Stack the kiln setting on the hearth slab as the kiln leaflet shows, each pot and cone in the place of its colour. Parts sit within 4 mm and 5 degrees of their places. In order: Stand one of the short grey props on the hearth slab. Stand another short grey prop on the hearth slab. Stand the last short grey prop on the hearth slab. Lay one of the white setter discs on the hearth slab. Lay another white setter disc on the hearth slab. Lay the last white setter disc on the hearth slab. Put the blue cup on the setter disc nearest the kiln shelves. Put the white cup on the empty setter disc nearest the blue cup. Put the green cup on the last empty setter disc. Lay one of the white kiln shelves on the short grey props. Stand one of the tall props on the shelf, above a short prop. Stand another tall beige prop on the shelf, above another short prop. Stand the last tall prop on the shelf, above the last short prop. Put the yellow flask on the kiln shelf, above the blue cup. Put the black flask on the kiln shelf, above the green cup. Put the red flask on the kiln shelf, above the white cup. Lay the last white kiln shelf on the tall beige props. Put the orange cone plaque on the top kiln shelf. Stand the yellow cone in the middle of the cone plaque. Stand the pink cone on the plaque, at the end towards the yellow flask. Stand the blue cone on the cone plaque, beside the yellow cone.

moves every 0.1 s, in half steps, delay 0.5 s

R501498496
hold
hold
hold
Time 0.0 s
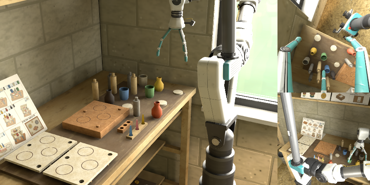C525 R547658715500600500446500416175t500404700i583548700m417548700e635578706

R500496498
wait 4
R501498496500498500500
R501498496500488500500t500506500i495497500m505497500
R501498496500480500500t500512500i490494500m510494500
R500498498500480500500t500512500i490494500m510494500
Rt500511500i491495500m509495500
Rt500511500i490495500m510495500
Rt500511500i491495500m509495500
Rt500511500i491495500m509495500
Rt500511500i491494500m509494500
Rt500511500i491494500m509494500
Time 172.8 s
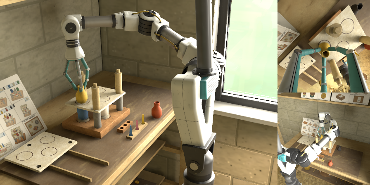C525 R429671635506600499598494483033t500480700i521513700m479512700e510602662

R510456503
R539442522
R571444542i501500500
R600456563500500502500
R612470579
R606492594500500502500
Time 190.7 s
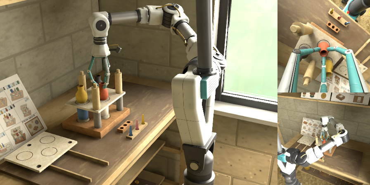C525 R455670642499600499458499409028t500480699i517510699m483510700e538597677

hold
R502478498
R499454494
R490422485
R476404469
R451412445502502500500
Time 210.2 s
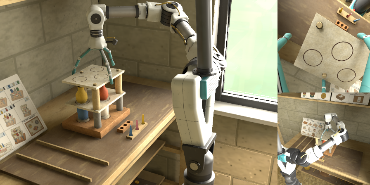C525 R451662657500600505453505412175t500378684i607562682m392562682e537594675

hold
R502498498500500500500i499500500
hold
hold
hold
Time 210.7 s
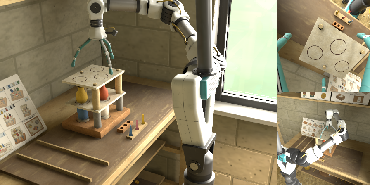C525 R451654657500600500454500411175t500378684i606561683m395561683e537593675

R500498498
R500500498
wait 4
Rt500501501i499500501m501499501
Rt500507505i494497505m506496505
Rt500516510i486492511m514492511
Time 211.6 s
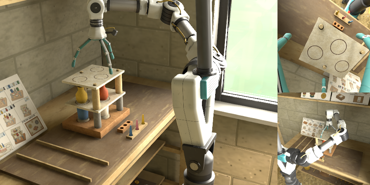C525 R451654657500600500454500411175t500378684i605561683m395561683e537593675

Rt500521513i482489514m518489514
Rt500517510i485491511m515491511
hold
Rm504498502
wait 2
R502474496t500506500i495497500m505497500
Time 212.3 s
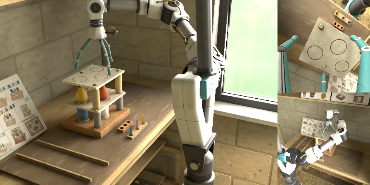C525 R451654657500600500454500411175t500400698i587550697m413550697e537593675

R502450496t500511500i490494500m510494500
R502414496t500511500i490494500m510494500e496466482
R502388496t500511500i490494500m510494500e493454475
R502366496t500511500i490494500m510494500
R502356496t500511500i490494500m510494500
R502352496t500510500i490494500m510494500
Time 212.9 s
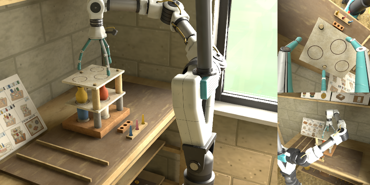C525 R451651657500600500454500411167t500410700i578545700m422545700e537592674

R504352496t500511500i490494500m510494500e484432446
R513356488t500510500i490494500m510494500e495426442
R530370478502500502500t500510500i490494500m510494500e516422446
R554426461505500505500t500511500i490494500m510494500e552450484
R577494449t500511500i490494500m510494500e583482520
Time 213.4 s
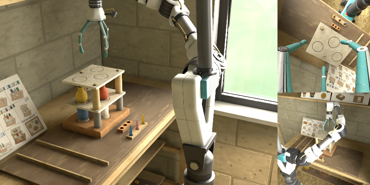C525 R450627657500600500454500411129t500428700i562535700m439535700e535582668

R590552441503500506500t500511500i490494500m510494500
R595582438503500506500t500511500i489494500m510494500
R595592436t500512500i489494500m511494500
R595594434503500506500t500512500i489494500m511494500
R589600437t500513500i490494500m510494500
